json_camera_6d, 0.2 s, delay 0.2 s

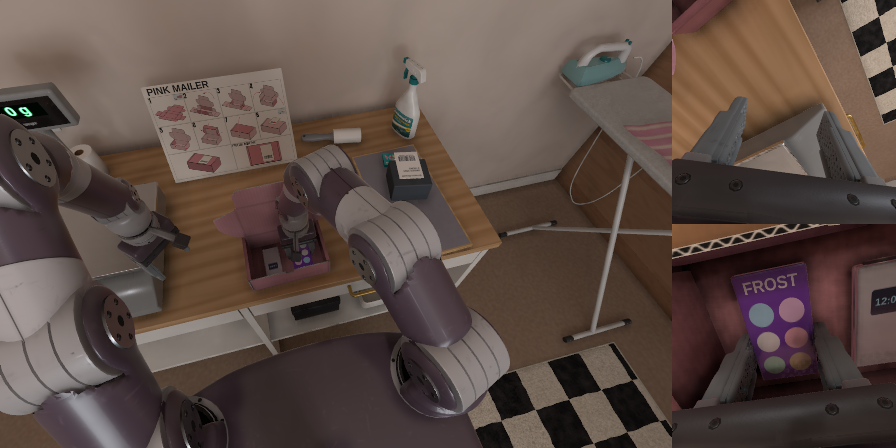R -104 79 952, 0 55 84, -96 22 -15, 54. L -370 80 727, 0 53 85, -46 75 -47, 68. Base. Camera 1678, 1 -54 -84
{"right": {"position": [-0.104, 0.079, 0.952], "rotation": [0.270, 0.805, -0.528, -0.963, 0.224, -0.151], "gripper": 0.054}, "left": {"position": [-0.370, 0.080, 0.727], "rotation": [0.888, 0.392, -0.241, -0.460, 0.752, -0.473], "gripper": 0.068}, "base": [0.000, 0.000, 0.000]}

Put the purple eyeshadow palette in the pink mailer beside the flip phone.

{"right": {"position": [-0.105, 0.079, 0.952], "rotation": [0.269, 0.805, -0.528, -0.963, 0.224, -0.150], "gripper": 0.067}, "left": {"position": [-0.369, 0.080, 0.727], "rotation": [0.888, 0.392, -0.241, -0.460, 0.751, -0.473], "gripper": 0.068}, "base": [0.000, 0.000, 0.000]}
